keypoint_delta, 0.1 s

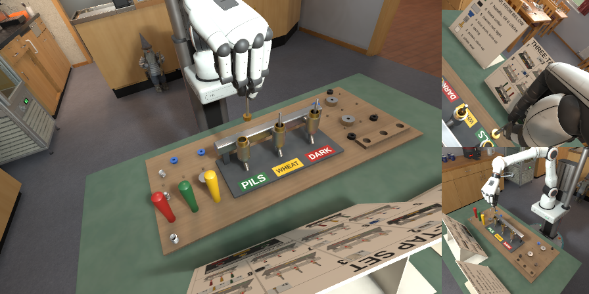R 19 236 403, 1 100 0, 67 -1 -74, 0, tips 22 55 177, 23 80 178, 9 62 95, -15 59 84, -31 58 76. Base. Camera 518, -10 70 71, 99 14 0

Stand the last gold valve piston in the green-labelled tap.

R484528495498499501498499501t502506498i501494498m500500501r500500500l501499500 B500500500
